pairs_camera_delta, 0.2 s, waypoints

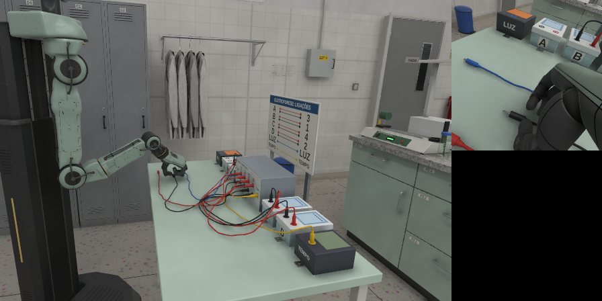R -260 126 1530, -16 82 56, 93 -6 35, 9, tips 22 36 128, 23 76 130, 8 53 89, -13 48 80. Base. Camera 528, 3 -97 -25

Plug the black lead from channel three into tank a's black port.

position x=-4 y=+13 z=+11 rotation rx=+0.2 ry=-0.5 rz=-0.1 grip=-1 thumb thumb_x=+0 thumb_y=+1 thumb_z=+0 index index_x=+0 index_y=+0 index_z=+0 middle middle_x=+0 middle_y=+0 middle_z=+0 ring ring_x=+0 ring_y=+0 ring_z=-1 | base forward=+0 left=+0 turn_left=+0.0
